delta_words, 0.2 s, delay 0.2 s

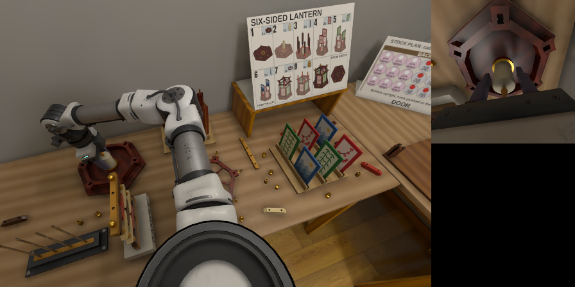R -402 616 405, 13 99 5, -30 -1 96, 55. Base. Head 0 52. Camera 680, 0 79 62, 100 0 0

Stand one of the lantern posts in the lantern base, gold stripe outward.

R right 6 up 34 away 3 tipaway 0 B500500500 E500499
